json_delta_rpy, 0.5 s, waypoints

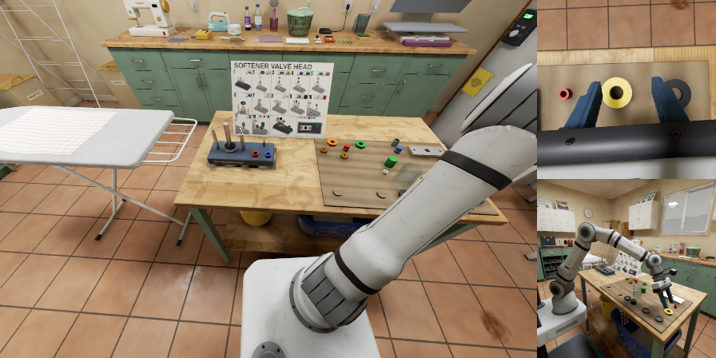R 365 -580 76, -3 -50 -87, -100 6 1, 54. Base. Camera 0 147 527, 63 -3 -77, -5 -100 0

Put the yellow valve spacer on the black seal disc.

{"arm": {"position": {"x": 12.1, "y": -0.9, "z": -27.5}, "rotation": {"roll": -0.1, "pitch": 0.0, "yaw": 2.9}}, "base": {"forward": 0.2, "left": 0.0, "turn_left": 0.0}}
